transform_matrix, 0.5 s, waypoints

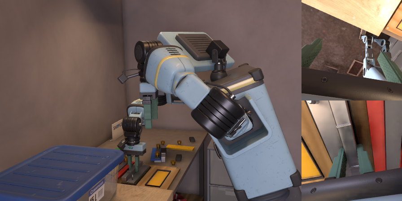R 465 -17 40, 0 0 -100, 98 -18 0, 21. L 311 368 365, 0 1 -100, 0 -100 -1, 110. Base. Camera 160 1282 589, 16 -97 -17, -99 -16 -3
right matrix: 0.177 0.984 0.001 0.465 0.984 -0.177 0.002 -0.017 0.003 0.000 -1.000 0.040; gripper: 0.021
left matrix: 1.000 0.000 -0.004 0.311 0.000 -1.000 0.007 0.368 -0.004 -0.007 -1.000 0.365; gripper: 0.110
base: 0.000 0.000 0.000

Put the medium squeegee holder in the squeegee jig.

right matrix: 0.177 0.984 0.000 0.465 0.984 -0.177 0.004 -0.017 0.004 -0.001 -1.000 0.032; gripper: 0.000
